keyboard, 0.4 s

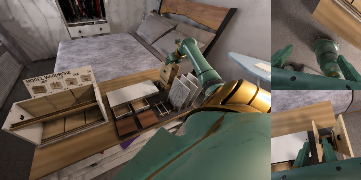R 249 422 683, -22 84 50, 91 0 40, 32. L -439 349 -4, 0 100 0, 73 0 68, 110. Base. Head -43 46. Camera 1482, 0 72 69, 100 0 0

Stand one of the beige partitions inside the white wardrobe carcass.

R> f13
